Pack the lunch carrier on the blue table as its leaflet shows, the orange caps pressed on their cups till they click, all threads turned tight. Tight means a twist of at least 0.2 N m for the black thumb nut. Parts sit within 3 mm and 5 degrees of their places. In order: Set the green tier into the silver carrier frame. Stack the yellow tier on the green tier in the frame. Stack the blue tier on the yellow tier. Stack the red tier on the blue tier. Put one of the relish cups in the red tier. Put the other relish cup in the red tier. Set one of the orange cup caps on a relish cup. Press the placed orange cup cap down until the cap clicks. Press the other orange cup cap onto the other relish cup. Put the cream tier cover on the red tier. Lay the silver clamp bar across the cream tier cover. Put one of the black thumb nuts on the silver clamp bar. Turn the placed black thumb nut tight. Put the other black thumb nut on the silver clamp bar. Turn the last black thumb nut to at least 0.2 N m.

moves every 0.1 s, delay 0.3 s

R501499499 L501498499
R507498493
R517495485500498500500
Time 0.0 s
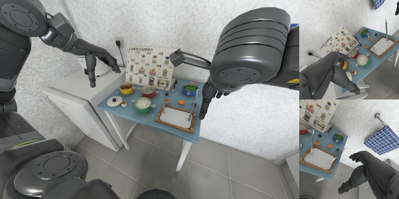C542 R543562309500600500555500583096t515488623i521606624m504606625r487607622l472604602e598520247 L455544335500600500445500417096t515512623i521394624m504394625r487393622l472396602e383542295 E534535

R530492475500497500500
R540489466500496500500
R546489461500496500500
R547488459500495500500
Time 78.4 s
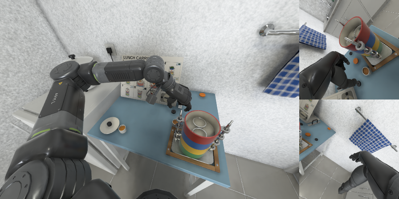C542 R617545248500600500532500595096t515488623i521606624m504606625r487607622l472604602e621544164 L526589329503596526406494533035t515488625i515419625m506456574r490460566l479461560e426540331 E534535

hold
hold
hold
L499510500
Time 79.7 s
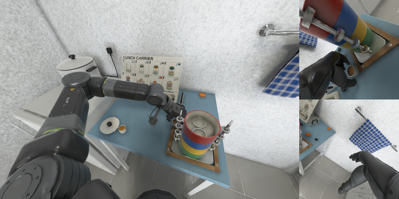C542 R617545248500600500532500595096t515488623i521606624m504606625r487607622l472604602e621544164 L526613329504596526406495533035t515488625i515419625m506456574r490460566l479461560e426551333 E534535

Lt500494500i500505500
hold
Lt500494500i500505500
Lt500495500i500505500
Li500505500
Lt500496500i500504500
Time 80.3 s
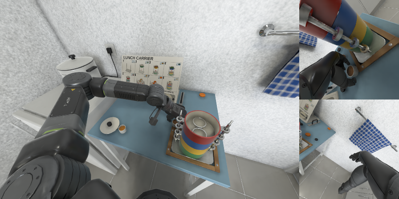C542 R617545248500600500532500595096t515488623i521606624m504606625r487607622l472604602e621544164 L527614329504596526406495533031t515485625i515422625m506456574r490460566l479461560e427551333 E534535

Lt500496500i500504500
Lt500500499i499500500
Lt500494499i500506499m500500499r500500499l500500499
Lt501487497i502513497m500500497r500500497l500500497
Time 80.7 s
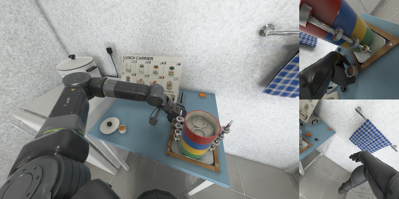C542 R617545248500600500532500595096t515488623i521606624m504606625r487607622l472604602e621544164 L527614329504596526406495533022t515479625i515428625m506457574r490460566l479461560e426551333 E534535

Lt501483496i502517496l501500497
Lm500500497r500500497
Lt501483496i502517496m500500497r500500497l501499498
Lm500500497l501500498
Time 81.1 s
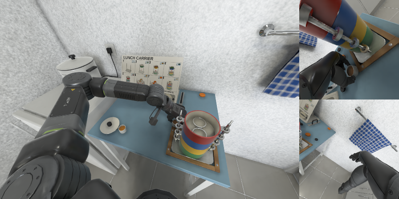C542 R617545248500600500532500595096t515488623i521606624m504606625r487607622l472604602e621544164 L527614329504596526406495533020t515478624i515429625m506456572r490460564l478461558e426551333 E534535

Lm500500497r500500497l500500498
Lm500500497r500500497l500500498
hold
L499497499m500500497r500499497l500499498
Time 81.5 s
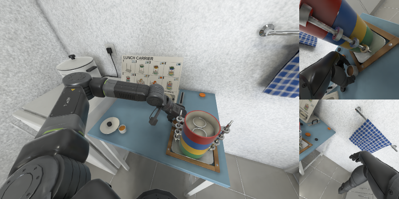C542 R617545248500600500532500595096t515488623i521606624m504606625r487607622l472604602e621544164 L527614329504596526406495533019t515477624i515429625m506456569r490460561l479460555e426551333 E534535

L499488499
L499476500
L499462500m500499498r499499499l500499499e497483498
L499452500e498478497
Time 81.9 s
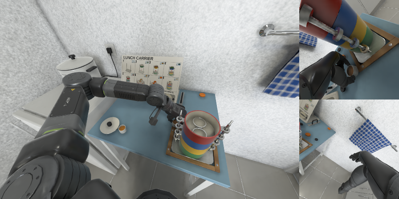C542 R617546248500600500532500595096t515488623i521606624m504606625r487607622l472604602e621544164 L527613328504596526406495533019t515477624i516429625m506456565r490459558l479460553e426551333 E534535

L499445499e498478497
L499444499r500498499l500499499e500477496
L499444499
L501442499
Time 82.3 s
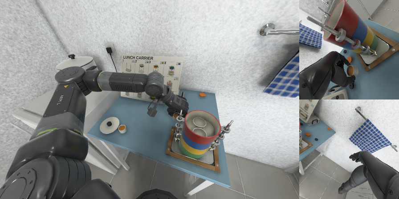C542 R617545248500600500532500595096t515488623i521606624m504606625r487607622l472604602e621545164 L526598329504596526406495533020t515477624i516429625m506455563r490458557l478459552e425546332 E534535

L503447493
L508449486
L515458475e521475499
L520470465e526472498
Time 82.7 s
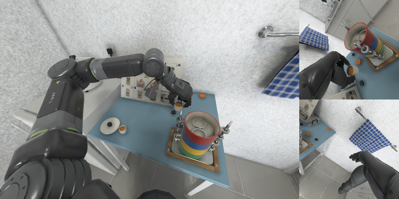C541 R618546249500600500532500595096t515488623i521606624m504606625r487607622l472604602e621545164 L527578329504596526406495533020t515477624i516429625m506455563r490457556l478458551e426538331 E534535

L524486459
L524497458
L520504465
L514505474
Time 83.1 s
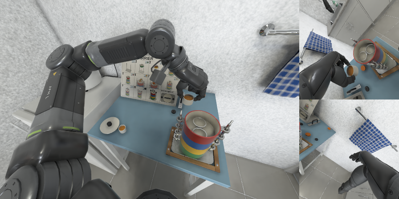C542 R617545248500600500532500595096t515488623i521606624m504606625r487607622l472604602e621544164 L533562318504596526406495533020t515477624i516429625m506455563r490457556l478458551e433528330 E534535

L507503486
hold
L499499499
hold
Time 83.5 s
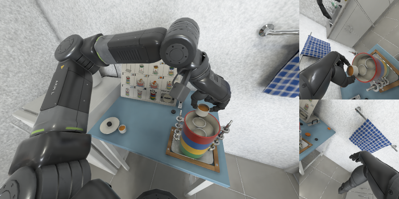C542 R617546248500600500532500595096t515488623i521606624m504606625r487607622l472604602e621544164 L541564306504596526406495533020t515477624i516429625m506455563r490457556l478458551e443523330 E534535

hold
L499499500
hold
L499502500
L498508500
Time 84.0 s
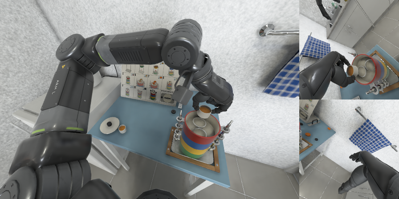C542 R617545248500600500532500595096t515488623i521606624m504606625r487607622l472604602e621544164 L541564305504596526406495533020t515477624i516429625m506455563r490457556l478458551e445522330 E534535

L498514500
L498518501e500506502
L498519501e500506502
L499519500500501500500e500507503
L499516499e501505502
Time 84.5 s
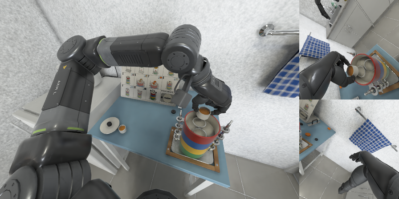C542 R617545248500600500532500595096t515488623i521606624m504606625r487607622l472604602e621544164 L541567305504596526406495533020t515477624i516429625m506455563r490457556l478458551e445524331 E534535

L499512499e501505502
L498509500e500503501
L498507500e500503501
L498505500
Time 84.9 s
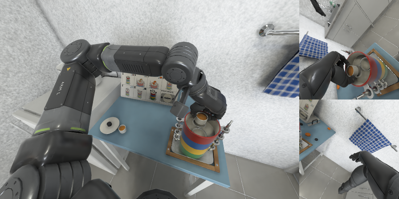C542 R617545248500600500532500595096t515488623i521606624m504606625r487607622l472604602e621544164 L541573305504596526406495534020t515477624i516429625m506455563r490457556l478458551e445526332 E534535

hold
L499500500
hold
Lt502484497
